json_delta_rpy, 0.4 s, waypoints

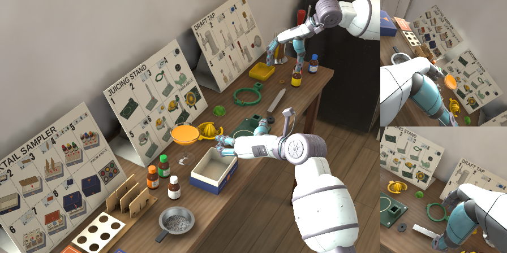R 602 -482 191, 2 16 -99, 99 -16 0, 87, tips 22 5 153, 34 114 155, 9 110 154. L 642 24 241, 41 -84 -35, -80 -52 31, 119, tips 21 14 152, 30 -130 154, 6 -130 154. Base. Camera 423 1129 1163, 26 -74 -63, -95 -33 0

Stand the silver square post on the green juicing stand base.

{"right": {"position": {"x": 0.0, "y": 0.0, "z": -50.0}, "rotation": {"roll": -0.6, "pitch": -0.5, "yaw": -0.1}, "grip": 0.47, "thumb": {"thumb_x": 0.0, "thumb_y": 16.7, "thumb_z": 0.0}, "index": {"index_x": 0.0, "index_y": -17.6, "index_z": 0.0}, "middle": {"middle_x": 0.0, "middle_y": -14.5, "middle_z": 0.0}}, "left": {"position": {"x": 0.5, "y": 0.1, "z": 0.2}, "thumb": {"thumb_x": -0.1, "thumb_y": 0.0, "thumb_z": 0.0}}, "base": {"forward": 0.3, "left": 0.2, "turn_left": 0.0}}
